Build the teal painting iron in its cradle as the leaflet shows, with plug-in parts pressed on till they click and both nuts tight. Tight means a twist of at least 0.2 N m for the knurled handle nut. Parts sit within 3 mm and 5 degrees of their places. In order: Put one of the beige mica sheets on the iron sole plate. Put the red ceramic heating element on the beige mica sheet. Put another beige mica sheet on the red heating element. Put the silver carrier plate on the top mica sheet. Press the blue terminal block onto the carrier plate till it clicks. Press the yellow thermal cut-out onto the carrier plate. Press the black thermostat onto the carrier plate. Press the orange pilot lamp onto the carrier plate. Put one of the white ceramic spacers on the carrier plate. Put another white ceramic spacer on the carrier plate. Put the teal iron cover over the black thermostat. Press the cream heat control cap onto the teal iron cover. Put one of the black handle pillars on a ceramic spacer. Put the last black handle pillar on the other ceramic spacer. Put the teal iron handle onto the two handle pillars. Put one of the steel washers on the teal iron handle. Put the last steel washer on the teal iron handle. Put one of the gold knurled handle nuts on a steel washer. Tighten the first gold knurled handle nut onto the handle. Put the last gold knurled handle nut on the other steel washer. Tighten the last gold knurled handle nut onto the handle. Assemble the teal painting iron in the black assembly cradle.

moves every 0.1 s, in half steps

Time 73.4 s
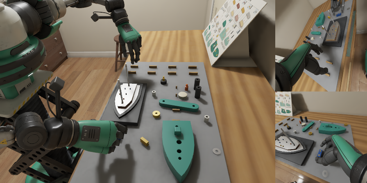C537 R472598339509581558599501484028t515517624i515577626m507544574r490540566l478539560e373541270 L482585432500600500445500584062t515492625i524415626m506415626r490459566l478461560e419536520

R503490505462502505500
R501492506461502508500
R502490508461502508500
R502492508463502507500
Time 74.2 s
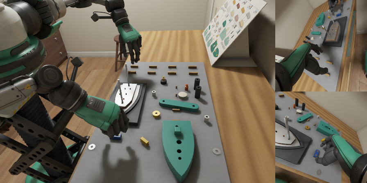C537 R473596339503599513598500481028t515517624i515577626m507544574r490540566l478539560e391539272 L482585432500600500445500584062t515492625i524415626m506415626r490459566l478461560e419536520

R500514502494500501500
R498510500
hold
hold
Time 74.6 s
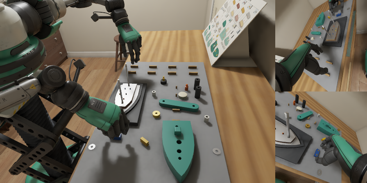C537 R473598339502599510598500481028t515517624i515577626m507544574r490540566l478539560e392540273 L482585432500600500445500584062t515492625i524415626m506415626r490459566l478461560e419536520

hold
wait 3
R500508500500498500500
R500516502500496500500
R502520501
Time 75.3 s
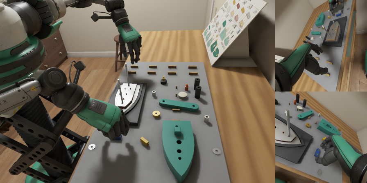C537 R473599339502599510598500483028t515517624i515577626m507544574r490540566l478539560e393540273 L482585432500600500445500584062t515492625i524415626m506415626r490459566l478461560e419536520

R502520500500498500500
R500518500
R500512500
R500504500
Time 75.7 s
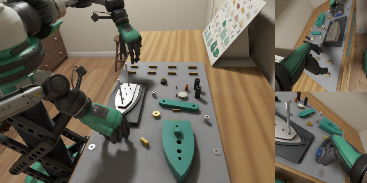C537 R473603339502599510599500484028t515517624i515577626m507544574r490540566l478539560e393541273 L482585432500600500445500584062t515492625i524415626m506415626r490459566l478461560e419536520

hold
R498500500
hold
Rt500503500i500497500
Rt500505500i500495500
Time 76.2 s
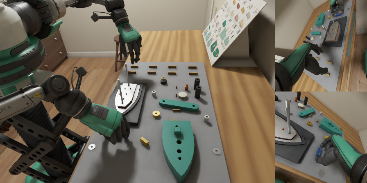C537 R473603339502599510599500484026t515518624i515575626m507544574r490540566l478539560e393541273 L482585432500600500445500584062t515492625i524415626m506415626r490459566l478461560e419536520

Ri500494500
Rt500504500i500494500
Rt500504500i500494500
Ri500494500
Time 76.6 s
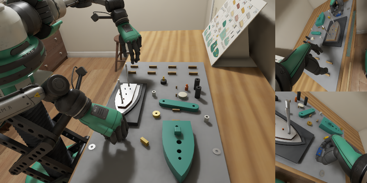C537 R473603339502599510599500484019t515523624i515569626m507544574r490540566l478539560e393541273 L482585432500600500445500584062t515492625i524415626m506415626r490459566l478461560e419536520

Rt500501500i500498499
Rt500508498i501491497m500500499r500500499l501500498
R500500500t501517496i502483495m500500497r500500497l501500497
Rt502522494i503479494
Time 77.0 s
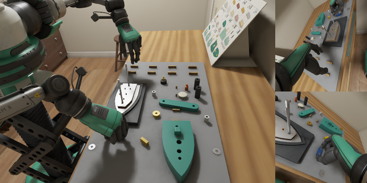C537 R473603339502599510599500483017t515523624i515567625m507544572r490540564l479539558e393541273 L482585432500600500445500584062t515492625i524415626m506415626r490459566l478461560e419536520

R500496500m500500497r500500497l501500497
R500482500t502522494i503480494m500500497r500500497
R500462500m500500497l501501497
R501436504m500500497r500500497e497474497
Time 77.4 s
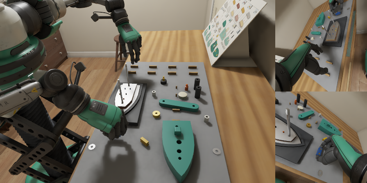C537 R473598339502599511599500483016t515524624i516567625m507544568r490540561l480539555e392540273 L482585432500600500445500584062t515492625i524415626m506415626r490459566l478461560e419536520

R500416510
R502406526m500500497r500501497l500500498
R506408540
R510416557m500500497l500500498
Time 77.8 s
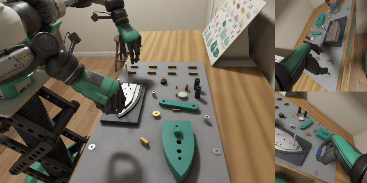C537 R474579345502599511599499483016t515524624i516567625m507544565r491541558l479540553e396534274 L482585432500600500445500584062t515492625i524415626m506415626r490459566l478461560e419536520

R511428571500498502500e570464532
R513444585m500501498r499501499l500501499e581462546
R512460594e583468552
R514478600e585476564
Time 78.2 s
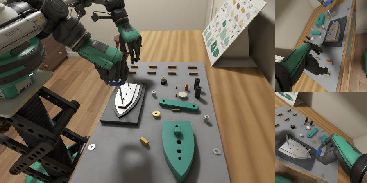C537 R476569364501599511599501484017t515524624i516567625m507545563r490541557l479541552e412527283 L482585432500600500445500584062t515492625i524415626m506415626r490459566l478461560e419536520

R514496601r500501499l500501499e583486570
R514516600e575494572
R515534595e567504574
R513556577e552514561
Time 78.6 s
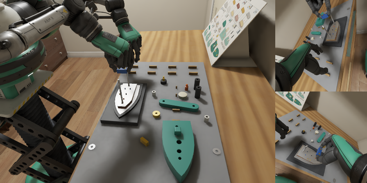C537 R480573384501599511599501484017t515524624i516567625m507545563r490542556l478541551e428525298 L482585432500600500445500584062t515492625i524415626m506415626r490459566l478461560e419536520

R508574558502500500500
R503576530
R500570510
R500552500
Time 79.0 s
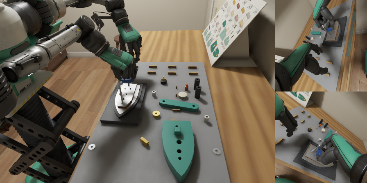C537 R480588390501599511599501484017t515524624i516567625m507545563r490542556l478541551e434532305 L482585432500600500445500584062t515492625i524415626m506415626r490459566l478461560e419536520

R500536500
R498518500
hold
hold
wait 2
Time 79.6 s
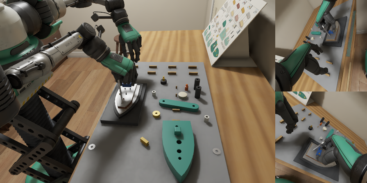C537 R480591390501599512599501484017t515524624i516567625m507545563r490542556l478541551e434535305 L482585432500600500445500584062t515492625i524415626m506415626r490459566l478461560e419536520

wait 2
R500504500504502499500
R500508498505504497500
R500510498505504497500
R500508498
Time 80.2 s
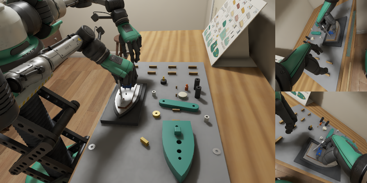C537 R480593390503599514598500482017t515524624i516567625m507545563r490542556l478541551e434536304 L482585432500600500445500584062t515492625i524415626m506415626r490459566l478461560e419536520

R500508500
R500506500
hold
hold
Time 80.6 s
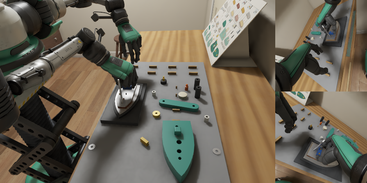C537 R480594390503599515598500482017t515524624i516567625m507545563r490542556l478541551e434537304 L482585432500600500445500584062t515492625i524415626m506415626r490459566l478461560e419536520

R500500500
hold
R500500500
hold
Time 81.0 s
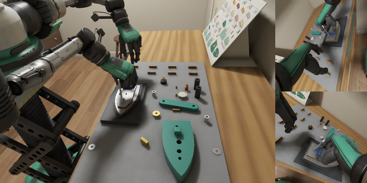C537 R480594390503599515598500482017t515524624i516567625m507545563r490542556l478541551e434537304 L482585432500600500445500584062t515492625i524415626m506415626r490459566l478461560e419536520

Rt503522494r500501500
hold
hold
R500500500500502502500
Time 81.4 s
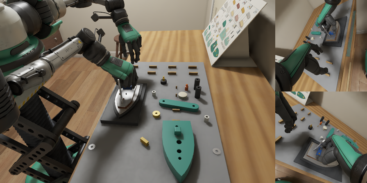C537 R480594390503599515598500482017t516524624i516567625m507545563r490543556l478541551e434537304 L482585432500600500445500584062t515492625i524415626m506415626r490459566l478461560e419536520

R500502500e500494498
hold
R498500500
hold
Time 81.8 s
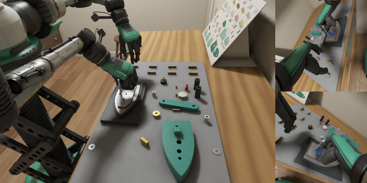C537 R480595390502599515598500481017t516524624i516567625m507545563r490543556l478541551e434536304 L482585432500600500445500584062t515492625i524415626m506415626r490459566l478461560e419536520

hold
Rt502516496i502484496
Rt501506499i501495499
Rt500499500i500501500
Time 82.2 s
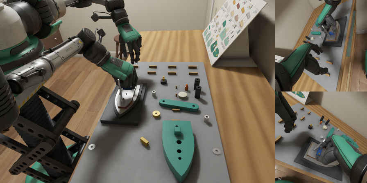C537 R480595390502599515598500481018t516524624i516568626m507545563r490543556l478541551e434536304 L482585432500600500445500584062t515492625i524415626m506415626r490459566l478461560e419536520

Rt500499500i500501500
Rt500498500i500501500
Rt500498500i500502500
Rt500496500i500505500m500500502r500499501l500499501
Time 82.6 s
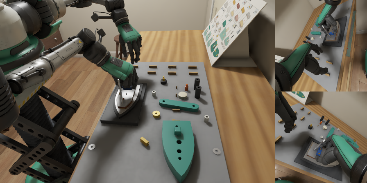C537 R480595390502599515598500481021t516521624i516571626m507545563r490543556l478541551e434536304 L482585432500600500445500584062t515492625i524415626m506415626r490459566l478461560e419536520

Rm500499506r500498504l501497503
Rt500498500r500499503l500498505
Rt499500500m500500506r500499507
Rm499500506l500500503
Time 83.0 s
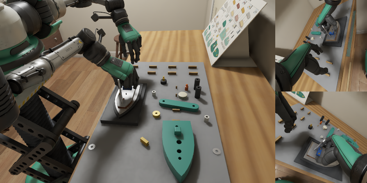C537 R480595390502599515598500481025t515519624i515575626m507544570r490541562l478539555e434536304 L482585432500600500445500584062t515492625i524415626m506415626r490459566l478461560e419536520

R500498500498496500500l500501503
R500496500496494499500r500500502l500501503
R500496500496496499500m500500501r500500502l501500502
R500498502498498500500l501500501
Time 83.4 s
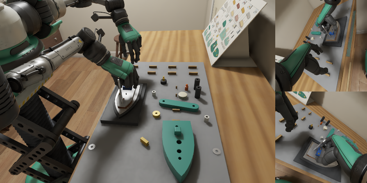C537 R480594390502599513599500484025t515519624i516575626m506544574r490541565l479540559e434536305 L482585432500600500445500584062t515492625i524415626m506415626r490459566l478461560e419536520

Rl501500501
Rl500500501
Rt500503500i499496500
Rt500505500i499494500
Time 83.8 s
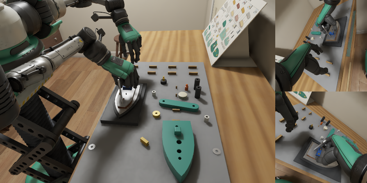C537 R480594390502599513599500484023t515520624i515573626m506544574r490541566l479539559e434536305 L482585432500600500445500584062t515492625i524415626m506415626r490459566l478461560e419536520

Ri500494500
Rt500504500i500493500
Rt500499500i500493500
Rt500504499i500493498
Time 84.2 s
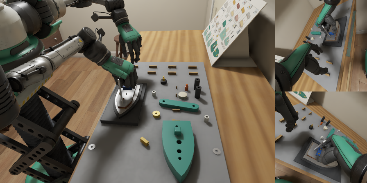C537 R480594390502599513599500484019t515521625i515568626m506544574r490541566l479539560e434536305 L482585432500600500445500584062t515492625i524415626m506415626r490459566l478461560e419536520

Rt501513497i502487496m500500498r500500497l500500498
Rt502523494i503481493m500500497
Rt502524494i503481494l501500497
Ri503480494m500500497r500500497
Rm500500497l501501498
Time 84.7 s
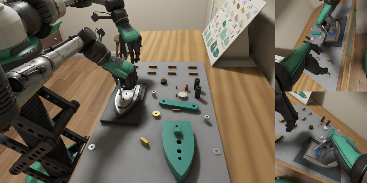C537 R480594390502599513599500484017t515523624i515567625m506544571r490541563l479539557e434536305 L482585432500600500445500584062t515492625i524415626m506415626r490459566l478461560e419536520

Ri503480493m500500497r500500497l500500498
Ri503479493m500500497r499500497l500500498
Rt503526492i504475491m500500497l500500498
R500502500t504534487i505468486m500500497r500501497l500501498
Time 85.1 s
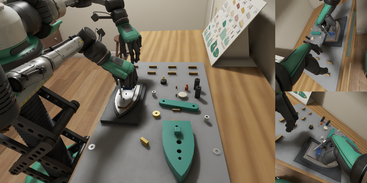C537 R480594390502599513599500484016t515524624i516567625m506544567r490540559l479540554e434536305 L482585432500600500445500584062t515492625i524415626m506415626r490459566l478461560e419536520

R500506500t504535487i505467486m500500497l500501498
R500508500t504536486i504466485r500501498l500501498
R500510500m500501498
R500512500t505535486r499501499l500501499
